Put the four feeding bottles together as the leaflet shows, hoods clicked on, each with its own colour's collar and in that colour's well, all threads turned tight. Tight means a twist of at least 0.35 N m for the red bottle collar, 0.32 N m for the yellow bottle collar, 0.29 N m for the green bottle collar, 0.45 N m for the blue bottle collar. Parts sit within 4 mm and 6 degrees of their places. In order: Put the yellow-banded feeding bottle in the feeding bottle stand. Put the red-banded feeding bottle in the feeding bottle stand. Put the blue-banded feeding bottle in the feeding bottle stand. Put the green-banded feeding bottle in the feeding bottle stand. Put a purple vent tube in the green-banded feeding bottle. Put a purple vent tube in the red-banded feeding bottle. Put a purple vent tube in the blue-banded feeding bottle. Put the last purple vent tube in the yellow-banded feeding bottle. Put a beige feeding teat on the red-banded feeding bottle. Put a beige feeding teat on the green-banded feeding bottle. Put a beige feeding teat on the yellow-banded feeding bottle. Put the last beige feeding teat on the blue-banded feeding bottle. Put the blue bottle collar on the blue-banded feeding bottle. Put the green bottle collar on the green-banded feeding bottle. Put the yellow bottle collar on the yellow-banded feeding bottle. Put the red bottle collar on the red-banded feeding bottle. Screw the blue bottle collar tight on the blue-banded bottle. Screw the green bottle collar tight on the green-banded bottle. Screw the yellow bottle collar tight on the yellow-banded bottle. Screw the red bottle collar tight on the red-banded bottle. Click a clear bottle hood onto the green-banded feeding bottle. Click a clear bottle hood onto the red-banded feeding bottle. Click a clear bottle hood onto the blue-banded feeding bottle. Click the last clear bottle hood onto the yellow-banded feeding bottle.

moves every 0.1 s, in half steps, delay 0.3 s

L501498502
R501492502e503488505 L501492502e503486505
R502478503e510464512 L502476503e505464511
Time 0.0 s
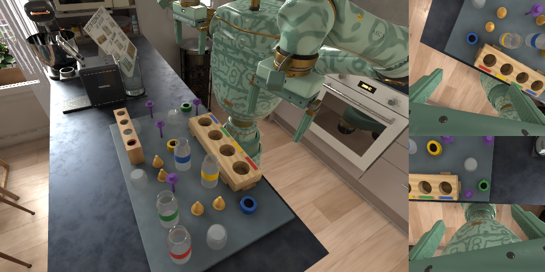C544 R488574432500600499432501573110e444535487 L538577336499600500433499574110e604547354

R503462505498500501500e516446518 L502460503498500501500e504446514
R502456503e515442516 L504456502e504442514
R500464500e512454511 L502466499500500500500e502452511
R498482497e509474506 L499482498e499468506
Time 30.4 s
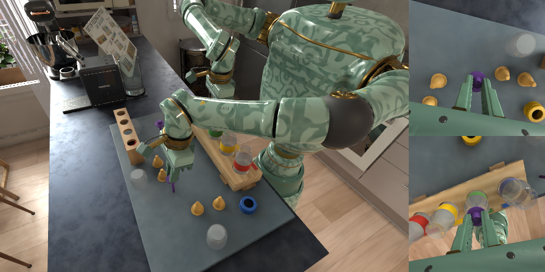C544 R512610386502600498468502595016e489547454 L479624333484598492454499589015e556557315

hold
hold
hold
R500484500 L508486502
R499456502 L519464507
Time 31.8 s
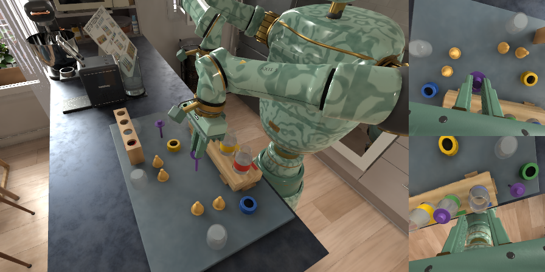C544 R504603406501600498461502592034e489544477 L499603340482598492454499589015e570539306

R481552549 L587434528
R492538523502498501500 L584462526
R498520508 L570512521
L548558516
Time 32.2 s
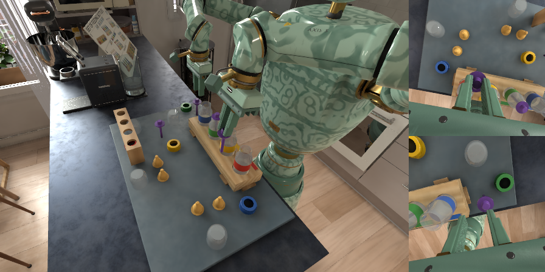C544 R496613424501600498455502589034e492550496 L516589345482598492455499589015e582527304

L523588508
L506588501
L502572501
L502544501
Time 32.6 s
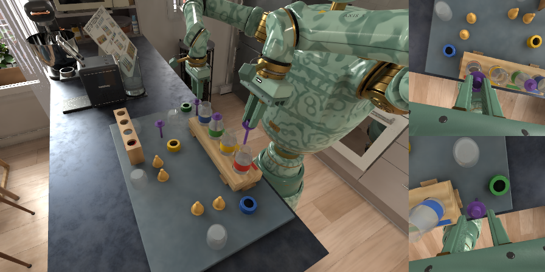C544 R495618427501600499454501589034e493553498 L530589349483598491454500589015e589524302

L502518501
hold
hold
R502514501499498502500 L504512500501500498500
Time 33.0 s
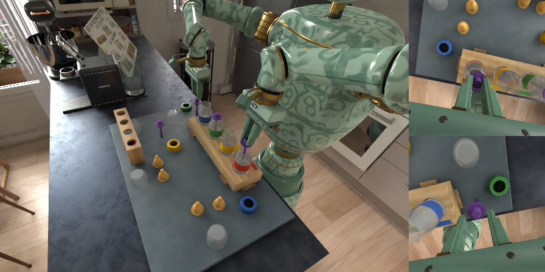C544 R495618427501600499454501589034e493553498 L531604350484598492454500589015e584531300

R503528499 L506524501
R501528498 L504526500
R500520500 L503520499
R500512500 L502514501
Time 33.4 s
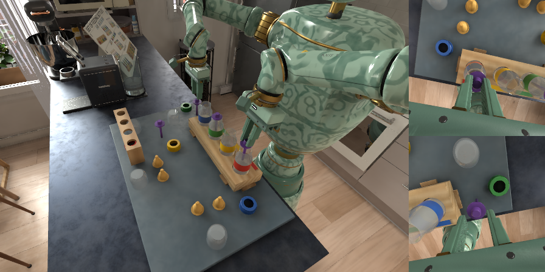C544 R495619427500600499454501589034e493553498 L531606350484598492454499589015e584532300

R502506501 L502508501
hold
hold
hold
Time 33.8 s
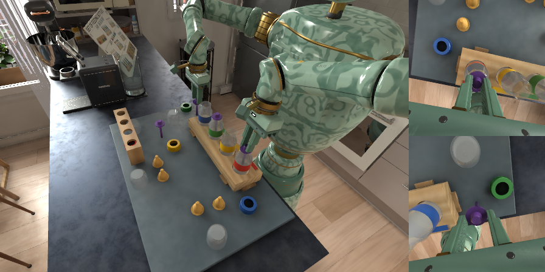C544 R495624426500600499453501588034e492555498 L532610350484598492454500589015e583534299

R500498500502500501473
hold
hold
hold
R502500501
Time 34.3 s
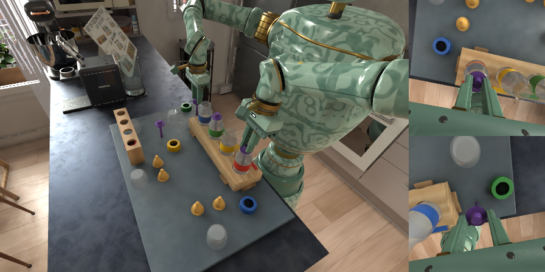C544 R495624426500600499453501588023e492555497 L532611350484598492454499589015e583535299

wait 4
L500502500
hold
hold
L500502500500500500514
hold
hold
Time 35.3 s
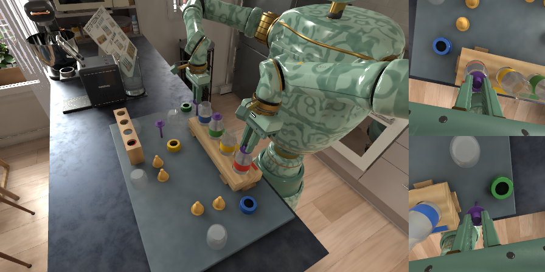C544 R495624427499600499453500588016e492555497 L532611350484598492454499589015e583535299

hold
R502486496 L500490500501500498500
R503460490 L498472499504500493500
R507430479 L496452495506500488500
R513412466 L492438494509500482500
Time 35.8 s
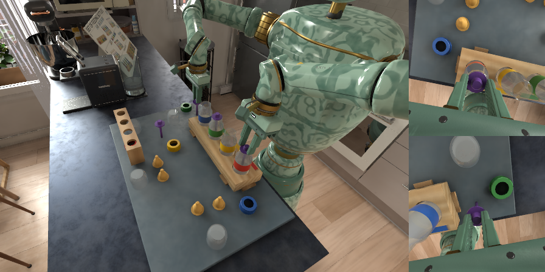C544 R495624426499600499453500588016e492555497 L531611350484598493454499589029e582535299

R519404456 L491440495509500482500
R520402449 L493450496507500486500
R521402448 L495468497505500491500
R522404446498500499500 L498486499
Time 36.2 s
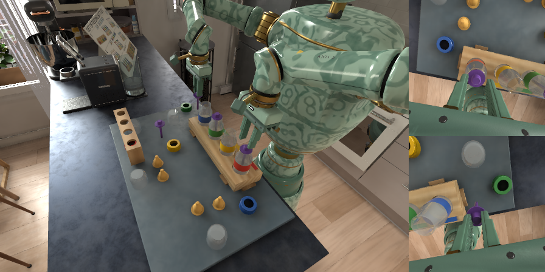C544 R496612423499600499453500588016e492549494 L531602349492600497454499589029e584531300

R522430446 L502496501501500498500
R521472448 L502500501
R514524460
R506570480
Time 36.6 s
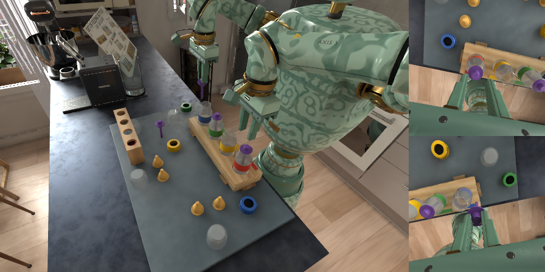C544 R500592412499600499453500588016e492538484 L529595348499600501454499589029e584529302

R502586496
R503574504
R503546504
R502522501500500500500
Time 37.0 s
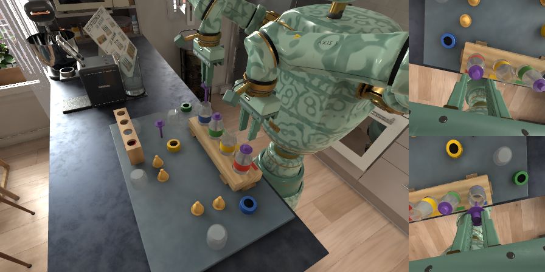C544 R503594404500600499453500588016e491538475 L529595348500600501454499589029e584529302

hold
hold
hold
R501508503502500496500
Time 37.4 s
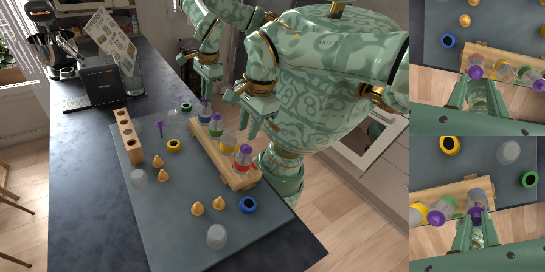C544 R503605404500600499453501588016e489544474 L529595348499600501454499589029e584529302

R501518503504500493500
R501522503
R500518500
R502514501
R502508501
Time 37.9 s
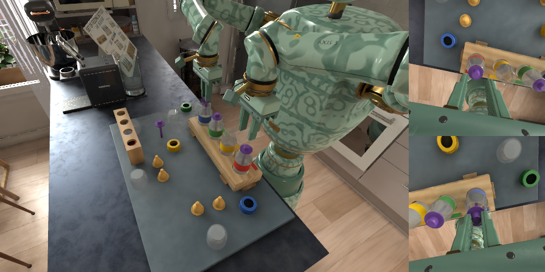C544 R503607404502600500453501588016e488546474 L529595348499600501454499589029e584529302

hold
hold
hold
R502500501500500500514
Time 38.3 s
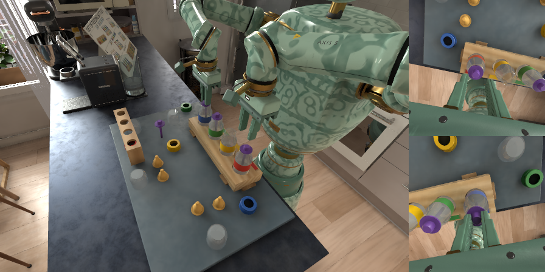C544 R503610404503600501453501588016e488547474 L529595348499600501454499589029e584529302

hold
hold
hold
R498486499 L496506491
R496462498 L486518475
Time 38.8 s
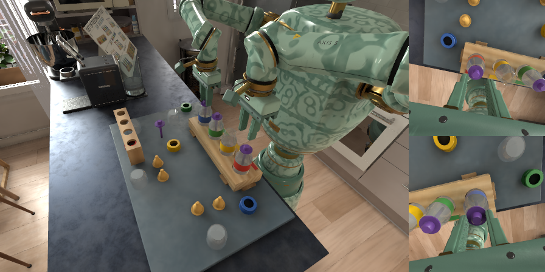C544 R503610404503600501453501588030e488548474 L529595348499600501454499589029e584529302

R476452490 L475538457500500500513
R443462479499500502500 L468560445
R417488473499500502504 L463576438
R407514471 L461582437
R407532471498500504500 L464582440
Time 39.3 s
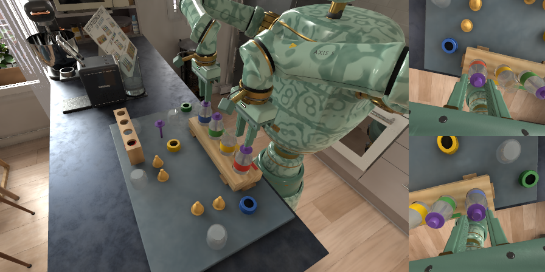C544 R501604404503600500453501588030e489544474 L526599344500600501454499589033e583532300

R408540470 L466582444
R411542472500500504500 L472572454
R415544473500500504500 L479560467
R428542478 L489538483
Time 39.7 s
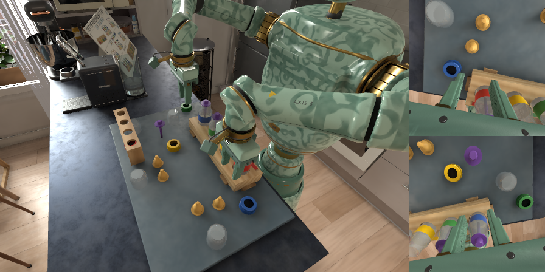C544 R483606397503600500453501588034e488545469 L518615331500600501454499589042e580545296

R449538485498500504500 L496516495497500501500
R472528492
R490514497 L502498501499500502500
hold
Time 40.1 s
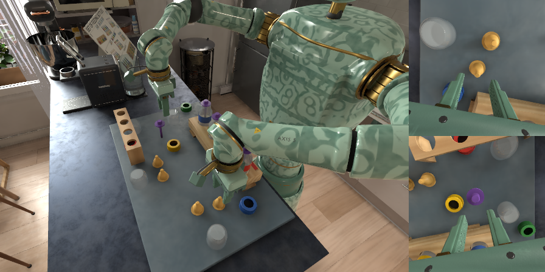C544 R466614392502600500453501588034e487551460 L513628324500600501454499589042e578554295

hold
hold
R500516500499502502500 L499530502
R503530499 L499560502
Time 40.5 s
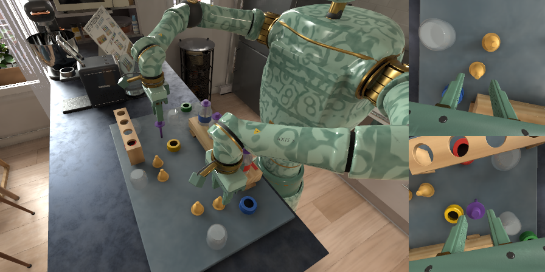C544 R462618391501600499453501588034e487553458 L513628324499600501454499589042e578554295

R504532497 L501566503
R501520498 L502548501
R502512501 L502526501
R502506501 L502510501
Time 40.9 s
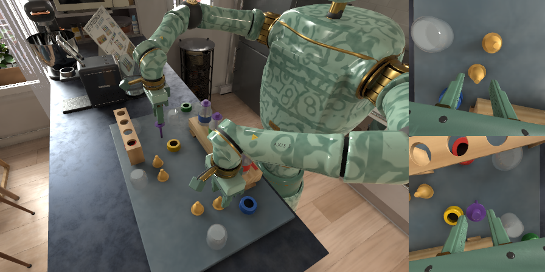C544 R463621390500600499454501589034e487555458 L513635324499600501454499589042e576557296

L500502500
hold
hold
R502498501498500499473 L502498501500500500470
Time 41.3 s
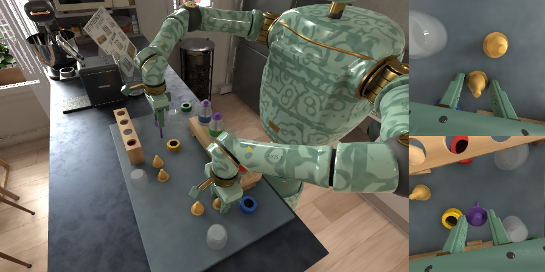C544 R463624390500600499454501589034e486557457 L513641324499600501454499589042e575561296

hold
hold
hold
hold
